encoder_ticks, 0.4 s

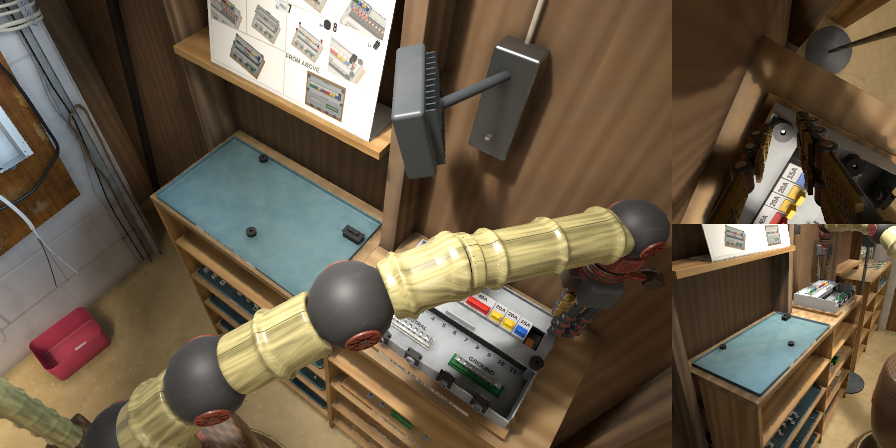R joints 40 46 7 43 0 85 -155, 627 -506 107, 0 0 -100, -91 -42 0, 29. Torso joints 14. Base. Camera 65 -386 919, 51 35 -79, 55 -84 -1
2507,2566,2123,2540,2048,3010,282,29,14,0,0,2048

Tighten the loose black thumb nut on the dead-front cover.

2507,2564,2125,2543,2048,3007,284,29,14,0,0,2048
